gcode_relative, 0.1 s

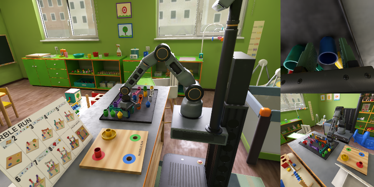R 496 52 40, 0 1 -100, 25 97 1, 47. Base. Camera 144 996 624, 24 -89 -40, -97 -24 -4

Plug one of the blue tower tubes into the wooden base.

G91 G1 X0.0 Y0.0 Z0.0 A0.0 B0.0 C0.0 S7.3
